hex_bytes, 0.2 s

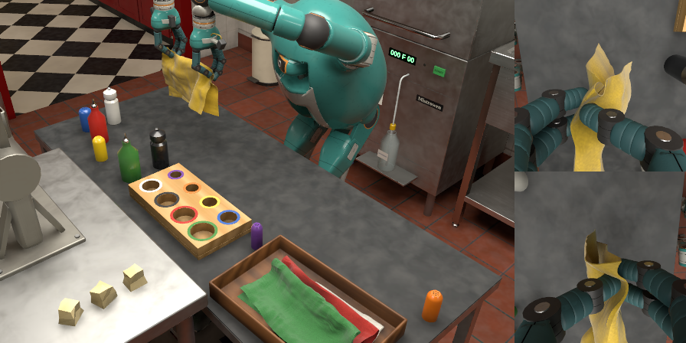R -267 673 1578, 0 100 0, 78 0 63, 0, tips 0 8 141, 12 19 146, -12 23 145. L -139 669 1422, -1 100 0, -78 0 -62, 0, tips 0 -8 138, 12 -17 145, -12 -16 145. Base. Camera 902, 0 57 82, 100 0 0

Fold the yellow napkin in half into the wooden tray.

800800800800800800FFF800800800800800800800800800800800800800800800FFF80080080080080080080080080085095C800
